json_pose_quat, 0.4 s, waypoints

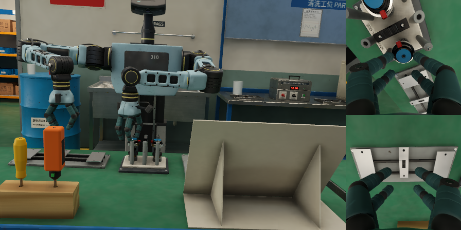R 389 -294 126, 0 0 -100, 0 100 0, 39, tips 18 -28 131, 19 27 131, -19 27 131, -19 -27 131. L 420 -43 101, 0 0 -100, 91 -42 0, 32, tips 18 24 131, 19 -24 131, -19 -23 131, -19 23 131. Base. Camera 1563 62 415, -98 4 -19, 4 100 5
{"right": {"position": [0.389, -0.294, 0.126], "rotation": [0.000, -0.002, -1.000, -0.002], "gripper": 0.039, "thumb": [0.018, -0.028, 0.131], "index": [0.019, 0.027, 0.131], "middle": [-0.019, 0.027, 0.131], "ring": [-0.019, -0.027, 0.131]}, "left": {"position": [0.420, -0.043, 0.101], "rotation": [0.001, -0.843, -0.537, 0.002], "gripper": 0.032, "thumb": [0.018, 0.024, 0.131], "index": [0.019, -0.024, 0.131], "middle": [-0.019, -0.023, 0.131], "ring": [-0.019, 0.023, 0.131]}, "base": [0.000, 0.000, 0.000]}

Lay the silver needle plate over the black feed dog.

{"right": {"thumb": [0.019, -0.028, 0.131], "index": [0.019, 0.028, 0.131], "middle": [-0.019, 0.028, 0.131]}, "left": {"position": [0.424, -0.012, 0.130], "gripper": 0.019, "thumb": [0.018, 0.017, 0.131], "index": [0.019, -0.016, 0.131], "middle": [-0.019, -0.017, 0.131], "ring": [-0.019, 0.017, 0.131]}}
